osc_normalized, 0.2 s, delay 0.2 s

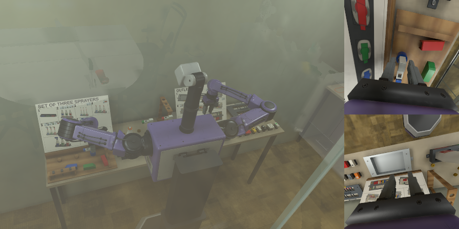R 406 -336 274, 1 0 -100, -4 100 0, 34. L 453 401 58, 0 0 -100, -100 -3 0, 34. Base. Camera -717 455 1361, 68 -33 -65, -34 -93 12

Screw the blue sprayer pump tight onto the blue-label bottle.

[0.000, 0.000, 0.000, 0.000, 0.000, 0.000, 0.28, 0.002, 0.000, -0.002, 0.000, 0.000, 0.000, 1.00, 0.000, 0.000, 0.000]
